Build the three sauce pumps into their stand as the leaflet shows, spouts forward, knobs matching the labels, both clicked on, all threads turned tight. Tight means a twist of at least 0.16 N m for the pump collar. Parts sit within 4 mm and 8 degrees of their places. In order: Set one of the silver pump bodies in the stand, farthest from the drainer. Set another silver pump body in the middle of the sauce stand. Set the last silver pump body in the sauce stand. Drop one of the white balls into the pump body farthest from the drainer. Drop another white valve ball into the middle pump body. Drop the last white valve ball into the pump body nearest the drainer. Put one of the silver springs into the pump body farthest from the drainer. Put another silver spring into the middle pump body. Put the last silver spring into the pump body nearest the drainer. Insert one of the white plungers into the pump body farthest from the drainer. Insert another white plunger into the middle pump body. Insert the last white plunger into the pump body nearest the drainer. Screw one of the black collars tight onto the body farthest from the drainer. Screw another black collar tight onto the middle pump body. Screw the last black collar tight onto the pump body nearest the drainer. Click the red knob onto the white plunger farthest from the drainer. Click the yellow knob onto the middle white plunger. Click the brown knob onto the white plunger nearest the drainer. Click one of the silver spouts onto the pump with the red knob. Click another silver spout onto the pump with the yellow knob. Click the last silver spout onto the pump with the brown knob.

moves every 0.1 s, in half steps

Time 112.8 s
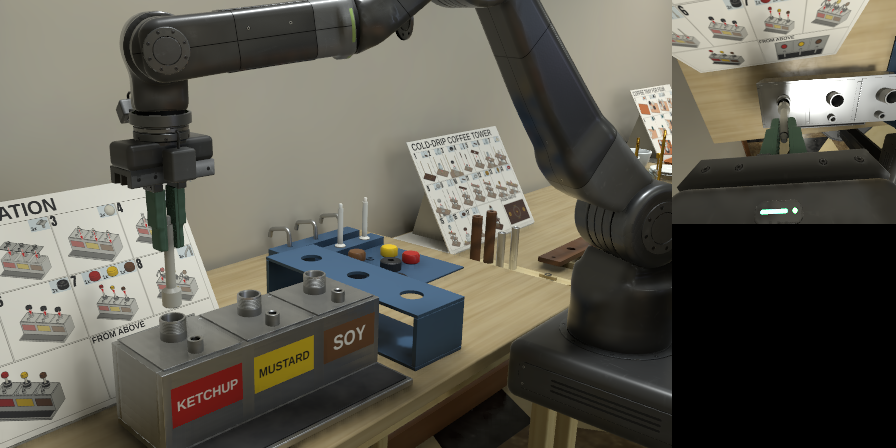C516 R445566455500600500572500570011e534482468

R503534500
R503540500
R503550500
R503560500
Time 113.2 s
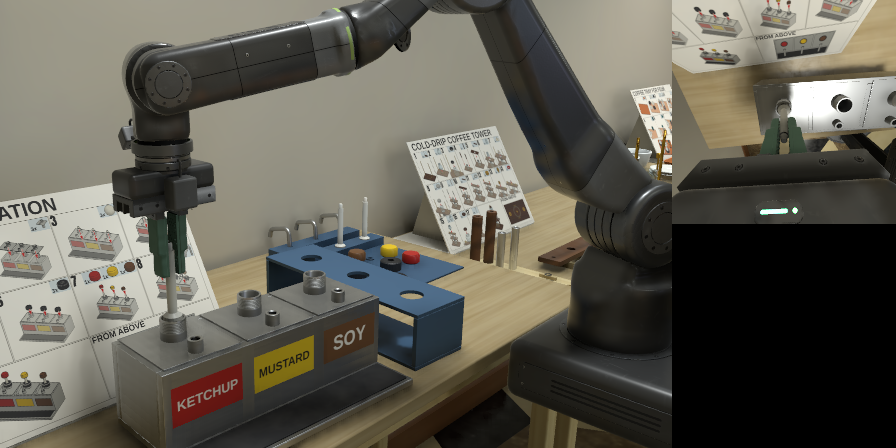C516 R445575454500600500572500570011e531484467

R503552500
R501536502
R501516502
hold
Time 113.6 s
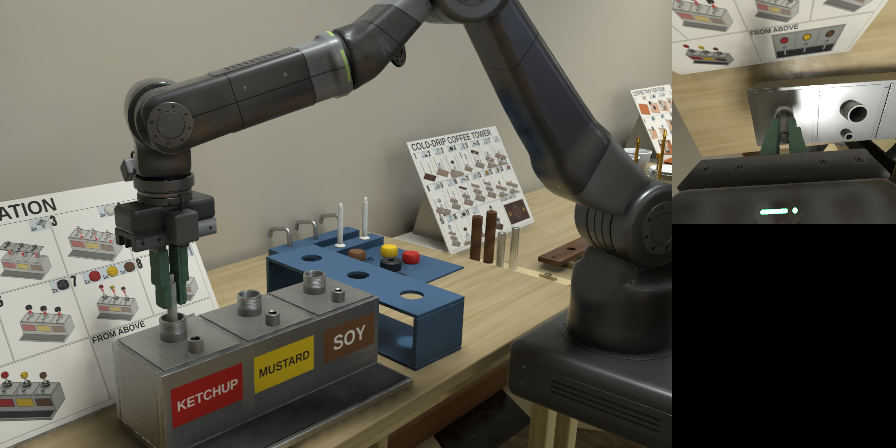C516 R445584455500600500572500570011e529487466

hold
R503498500500500500519
hold
hold
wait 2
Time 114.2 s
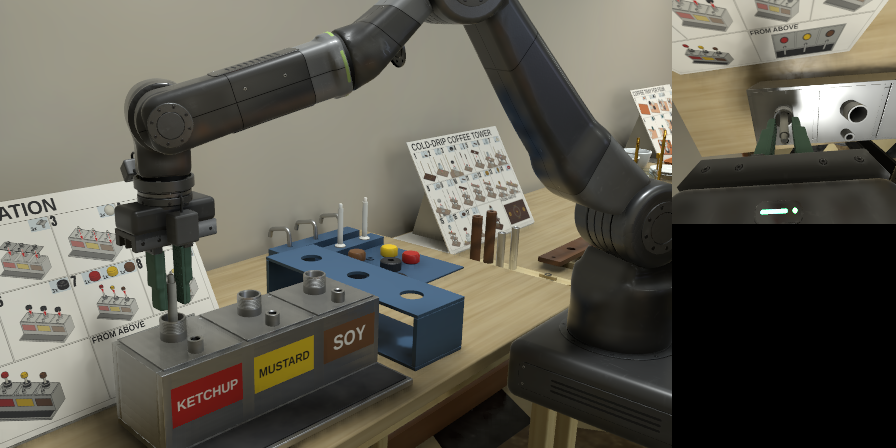C516 R445584455500600500572500570021e529487466

hold
R503494500
R503480500
R503458500
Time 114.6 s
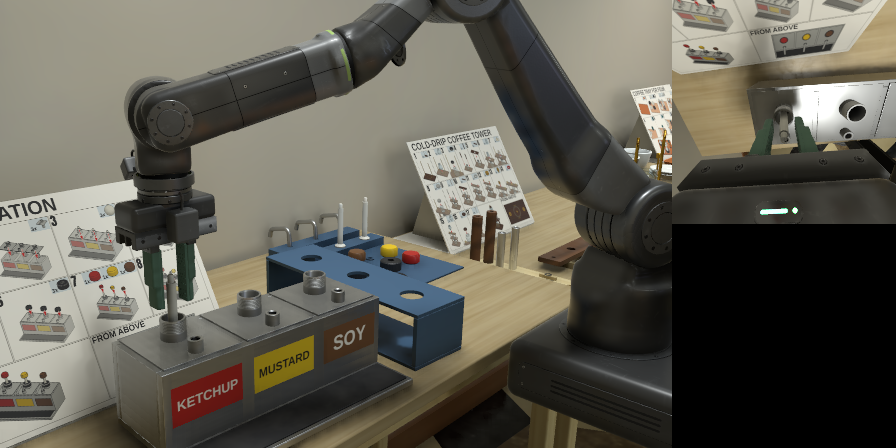C516 R445582455501600500572499570030e529486467

R503428500
R505408506
R515422539
R525450576
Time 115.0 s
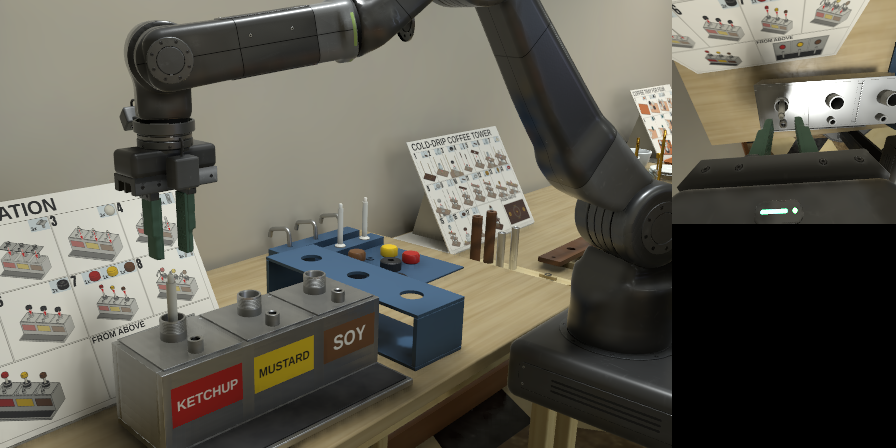C516 R446566458500600500571500570030e535481470

R532476599
R534490605
R536498606
R536500606
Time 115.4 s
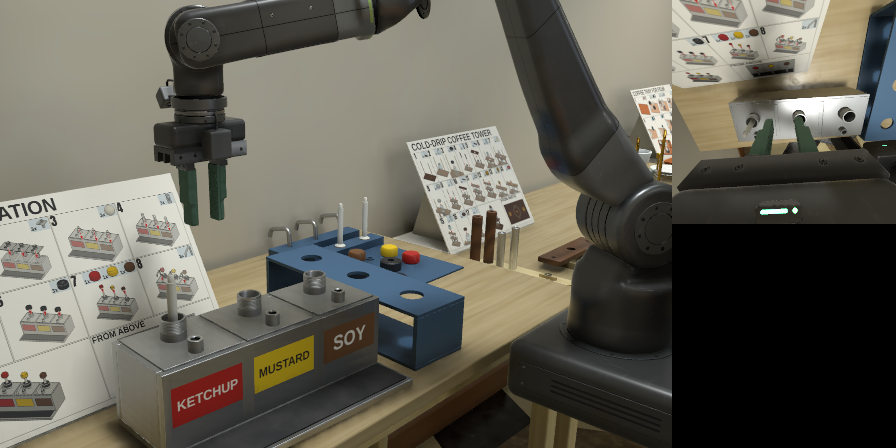C516 R453563479500600500572500570030e541475480

R537502605
R536504606501500502500
R536504606
R534504605
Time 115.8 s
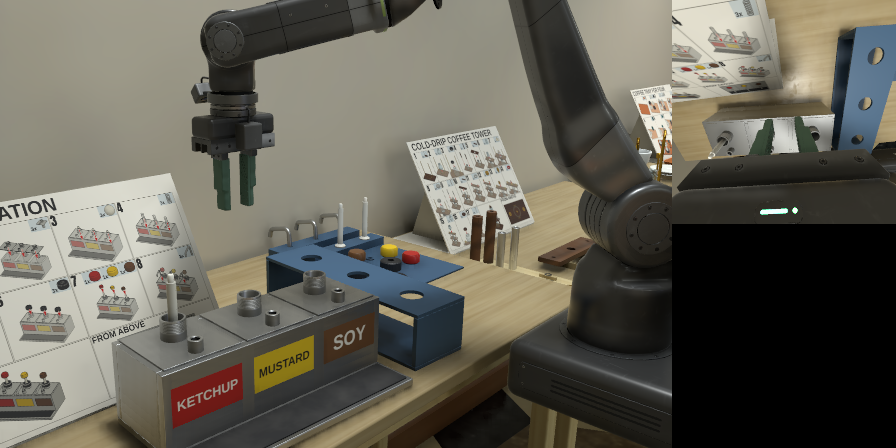C516 R460564502499600500572501570030e546471489

R536506603
R537508605
R536508606
R536510606
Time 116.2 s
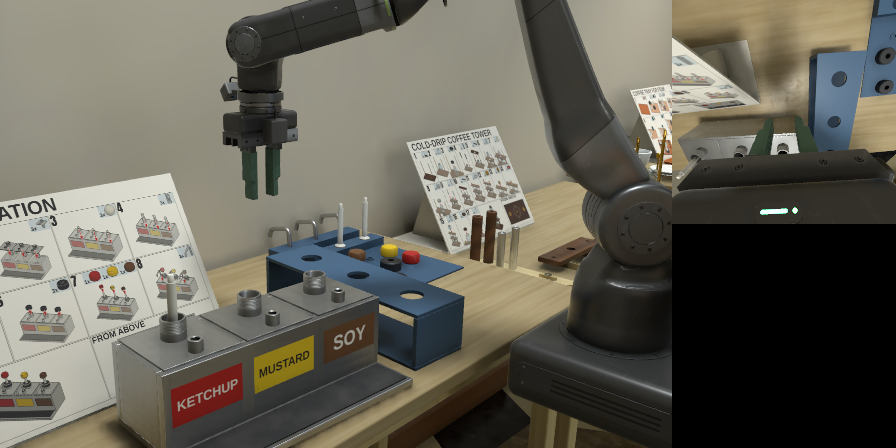C516 R468566525499600500572501570030e548470498

R537512605
R536510603
R536510603
R534512605500498500500
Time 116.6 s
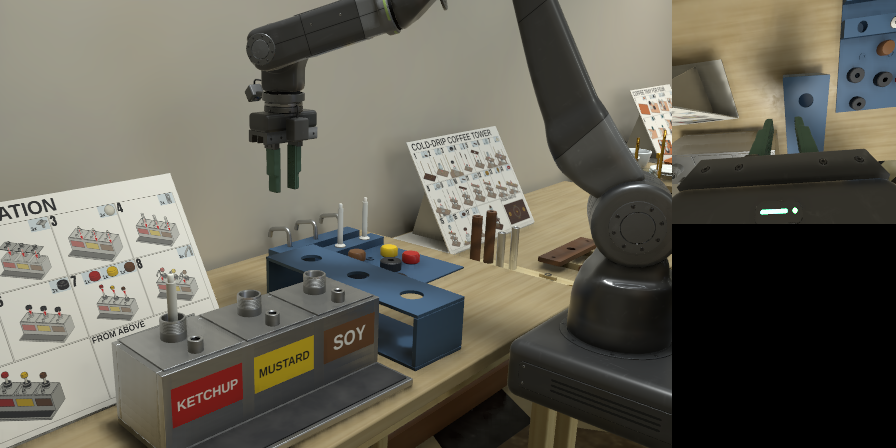C516 R475569547500600500572500570030e549470507

R534514605
R536514603
R536514603
R536516603
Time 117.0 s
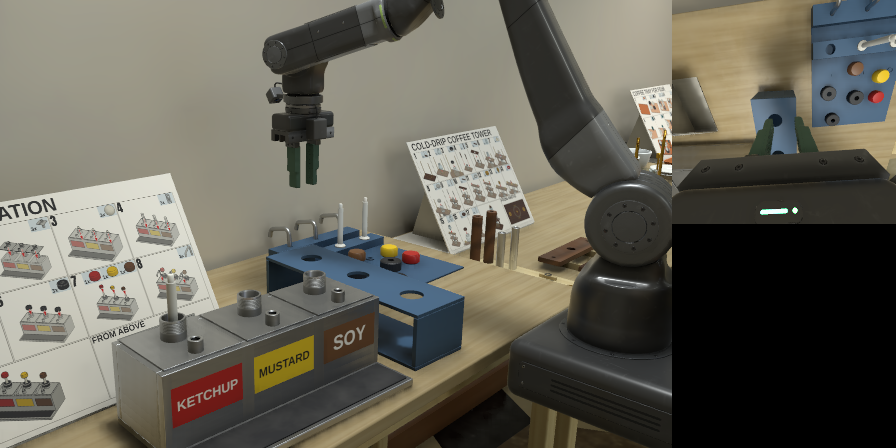C516 R482572570500600499571501571030e548474518

R536520603
R536520603
R535520602
R535522602
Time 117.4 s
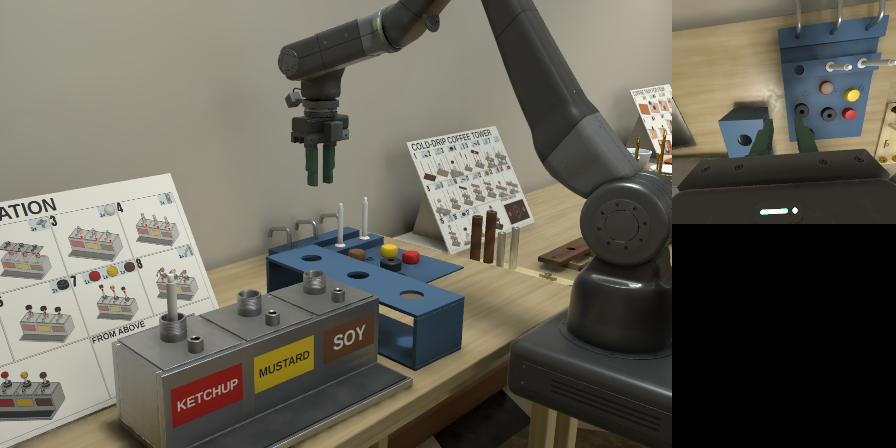C516 R489576590500600499571501571030e547479531

R535526602
R534530600
R533534596
R530540588
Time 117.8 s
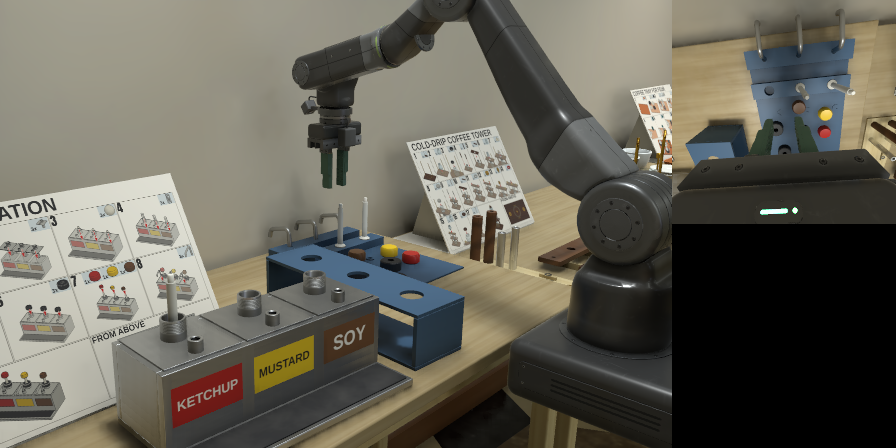C516 R497583614500600499571501571030e546488545

R522540561
R513534533
R506516511
R501504502
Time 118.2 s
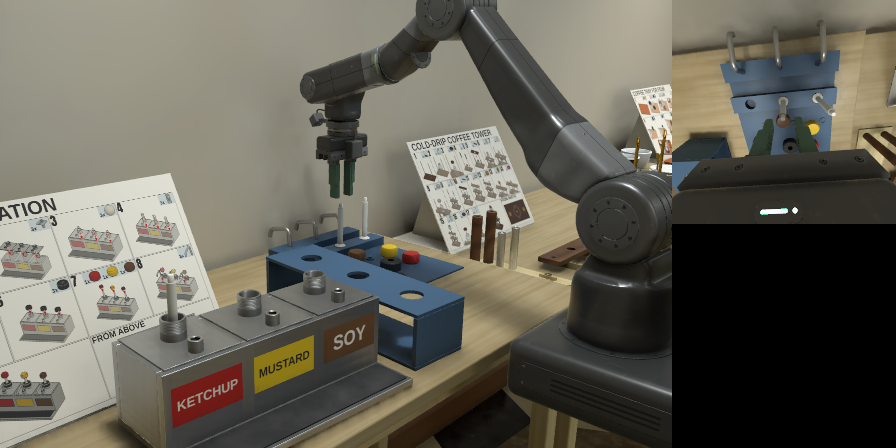C516 R500590624500600499571501571030e545494552

hold
hold
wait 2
R499498496
hold
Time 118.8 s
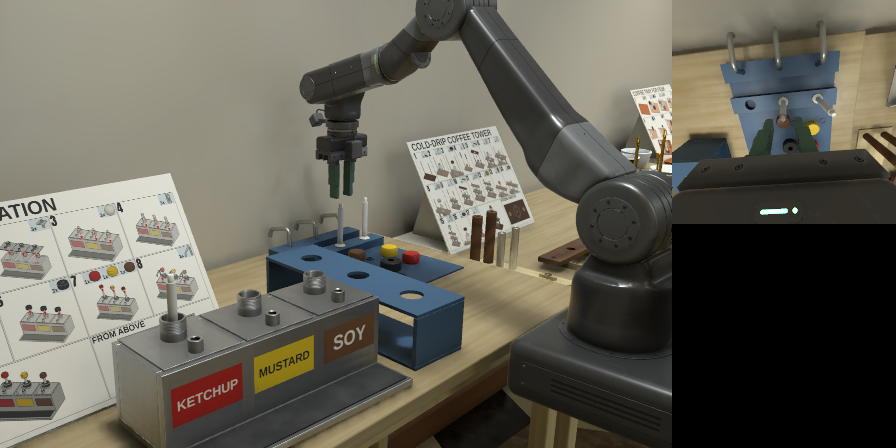C516 R500591624500600500571500570030e544494551

hold
hold
R502514499
R500532497
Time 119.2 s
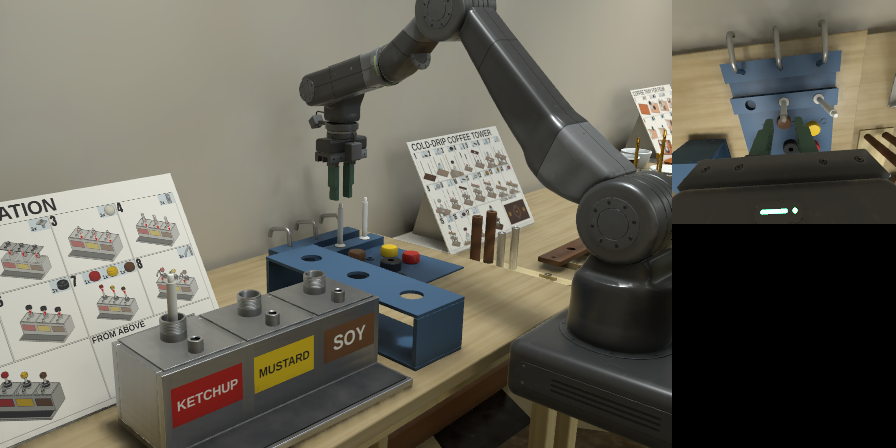C516 R499591623500600500571500571030e544494552

R500550497
R500556497
R502546499
R502530499
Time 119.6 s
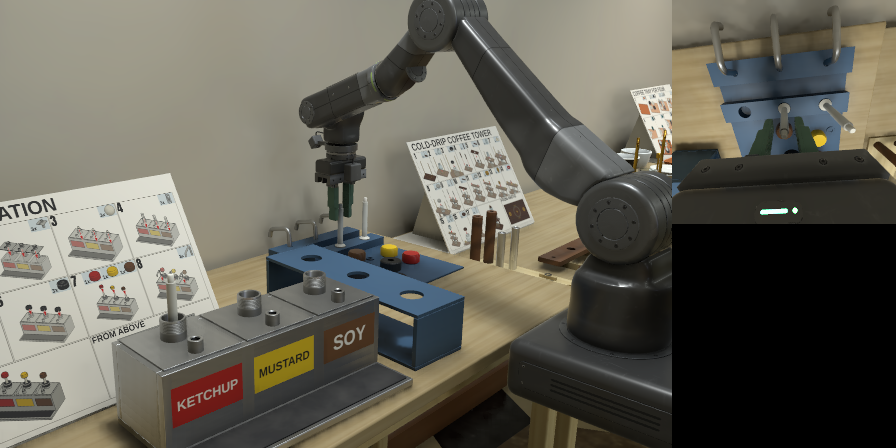C516 R499602623500600500571500571030e542498554

R502512499
R502502499
hold
R502498499502500499478
hold
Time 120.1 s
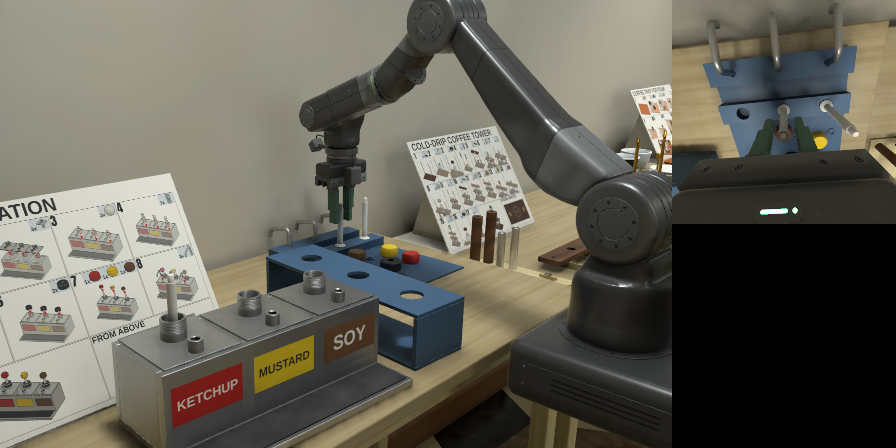C516 R500604623500600500571500570030e541499554

hold
hold
hold
hold
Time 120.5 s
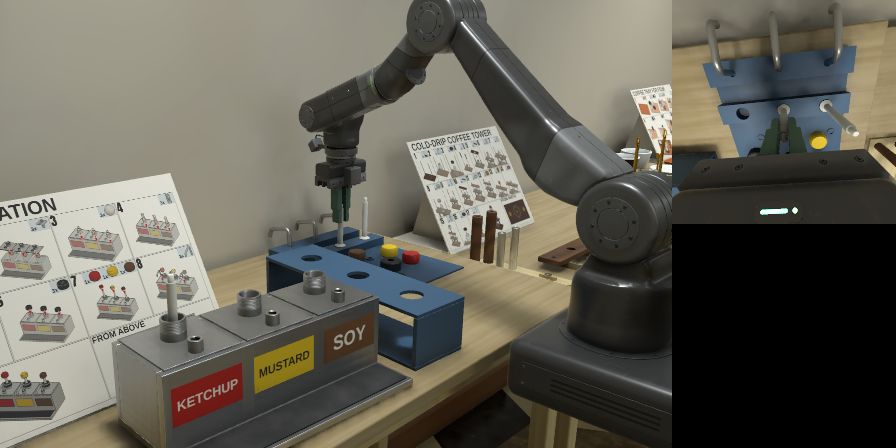C516 R500604623500600500571500570011e541499554

hold
R500498497500500500497
R500498497500500500497
R502498499500500500497
R502498499500500500497
R502498499501500502504
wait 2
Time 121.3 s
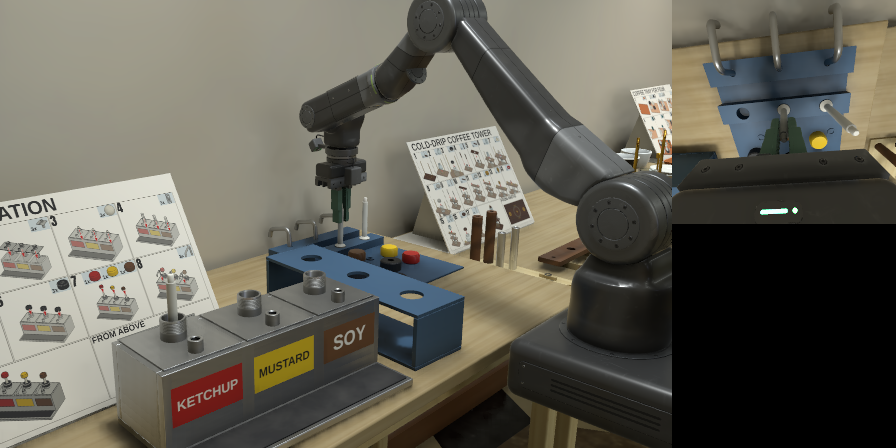C516 R500604623500600501571500571011e541499554

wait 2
R500482500
R502458499
R500428497
R500410490
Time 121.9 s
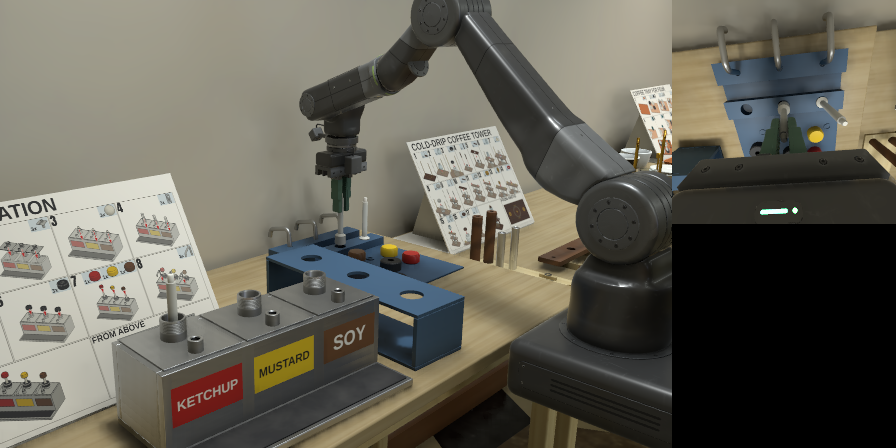C516 R499596623500600501571500570011e543495552

R492416460
R486436425
R480456402
R478464396
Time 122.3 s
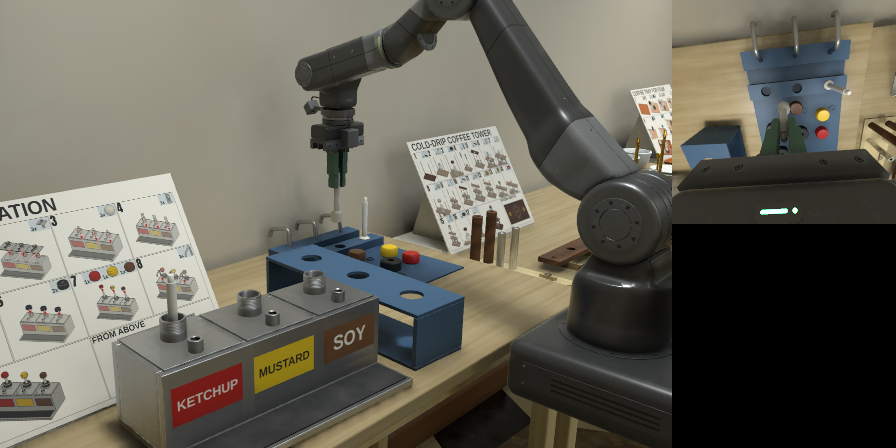C516 R497583613500600501571500571011e547485541

R478470396
R480474397497500500500
R478476396
R478476396
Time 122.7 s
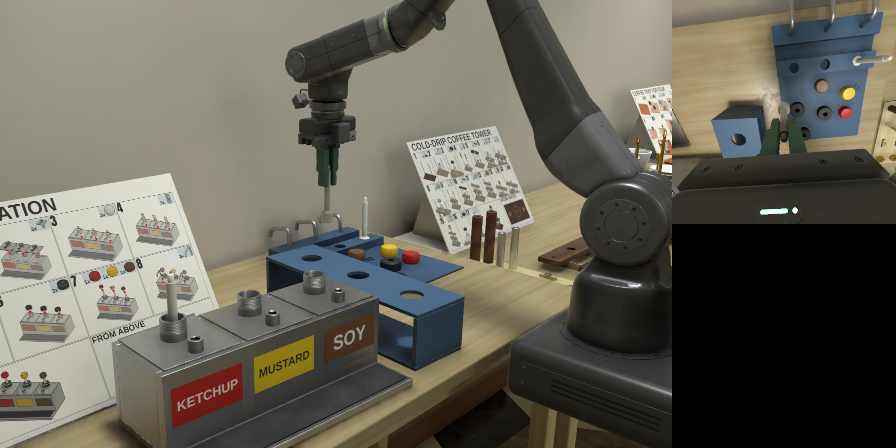C516 R492576588500600500571500570011e549476527

R480476395
R480478395
R478480396
R478480396
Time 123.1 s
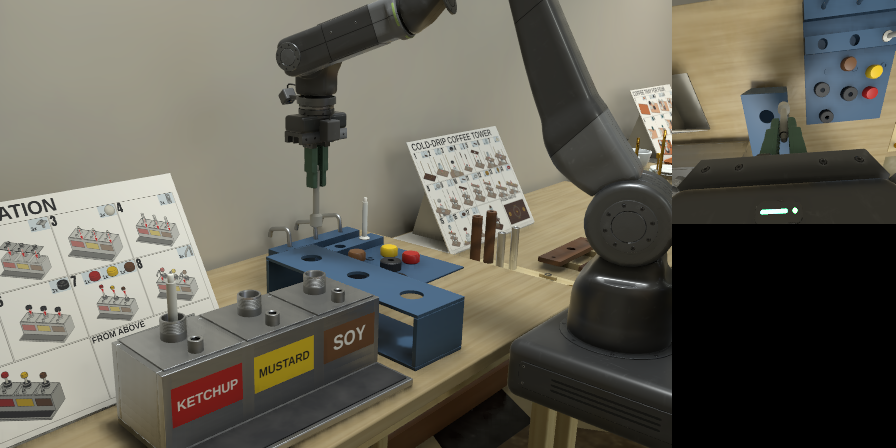C516 R487572565500600500571500570011e552470515

R480480395
R480482395
R480482395
R478482396
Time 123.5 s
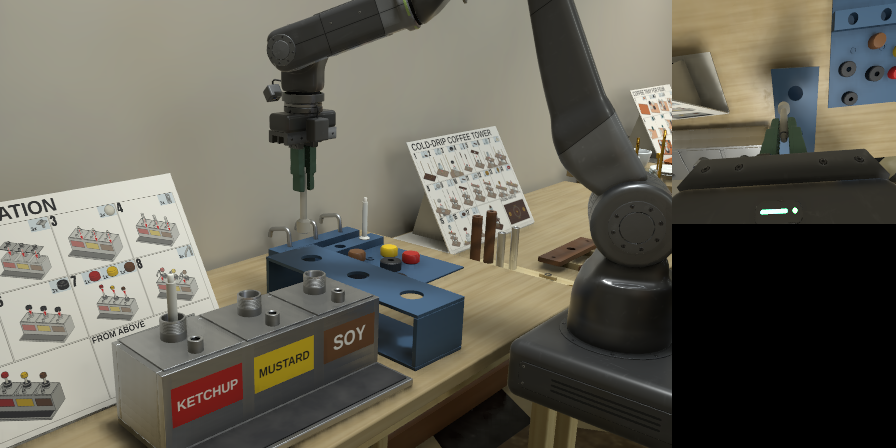C516 R482568542500600500571500570011e555467504

R480484395
R480486395
R480486395
R478486396
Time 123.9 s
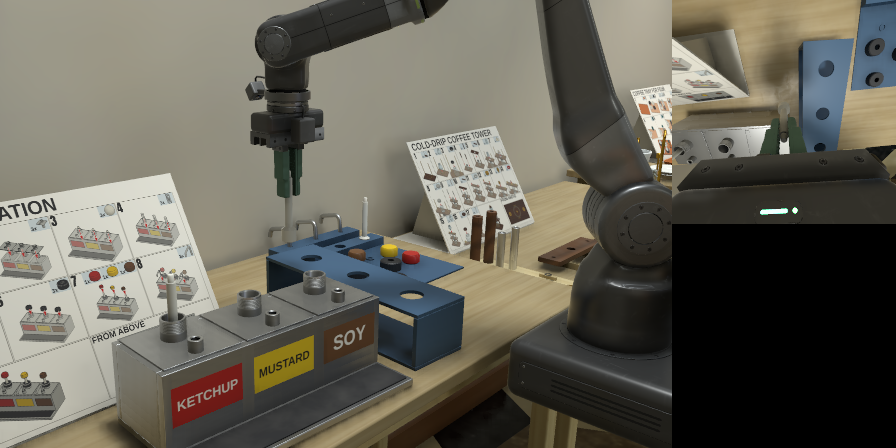C516 R477565523500600500571500570011e556466495

R480486395
R480488395
R480488395
R478492396
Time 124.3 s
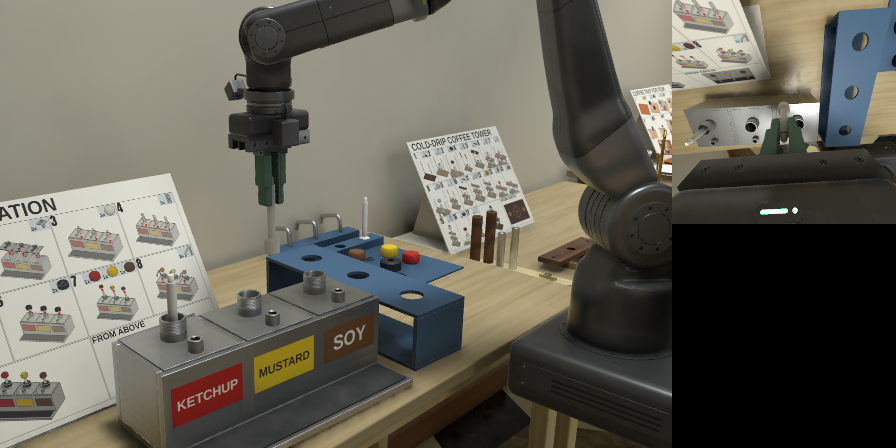C516 R472563497500600500571500570011e556466487

R480496397
R480500402
R487506427
R493510455
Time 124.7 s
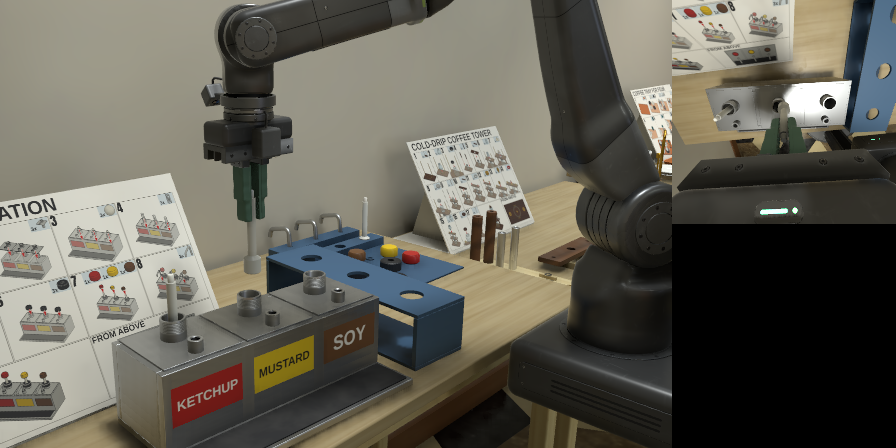C516 R467563477500600500571500570011e553468480

R497508480
hold
hold
hold
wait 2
